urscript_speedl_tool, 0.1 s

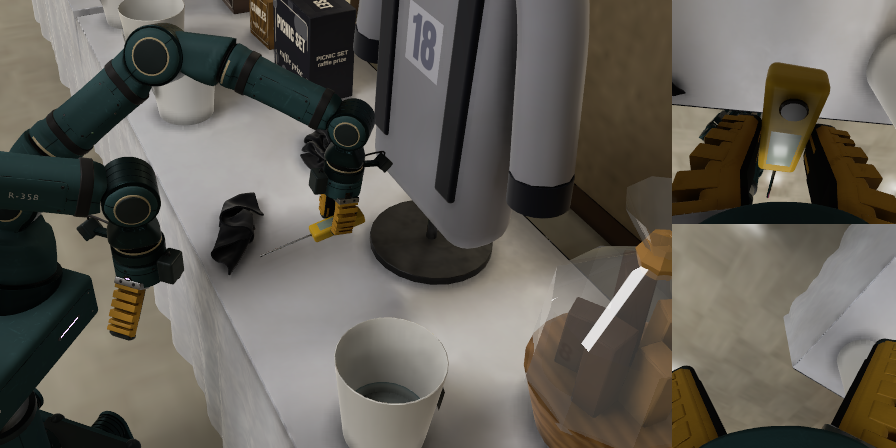R -239 813 803, 0 100 0, 34 0 94, 87. L 24 925 1139, -11 99 -5, 37 0 -93, 31. Camera 1219, 2 64 77, 100 -3 0

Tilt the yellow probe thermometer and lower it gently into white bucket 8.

speedl(in_tool([0.000, -0.001, 0.000, 0.00, 0.00, 0.00]), a=5) # right
rq_move(1) # right
speedl(in_tool([0.031, 0.232, -0.072, 0.01, 0.58, 0.13]), a=5) # left
rq_move(187) # left
